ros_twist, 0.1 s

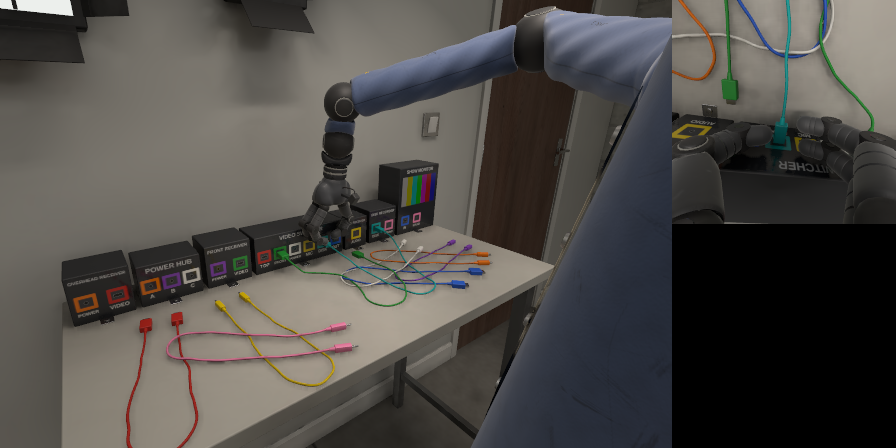R 836 -266 61, 11 6 -99, -11 99 5, 29, tips 0 -25 159, 15 24 160, -15 29 161. Base. Camera 82 250 423, 77 -55 -33, -58 -81 0

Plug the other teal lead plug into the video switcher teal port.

twist: {linear: {x: -0.103, y: -0.144, z: 0.043}, angular: {x: -0.09, y: -0.02, z: 0.00}}
gripper: {position: 0.032}
thumb: {thumb_x: 0.000, thumb_y: 0.000, thumb_z: 0.000}
index: {index_x: 0.000, index_y: 0.000, index_z: 0.000}
middle: {middle_x: 0.000, middle_y: -0.036, middle_z: -0.005}
cmd_vel: {linear: {x: 0.000, y: 0.000}, angular: {z: 0.00}}
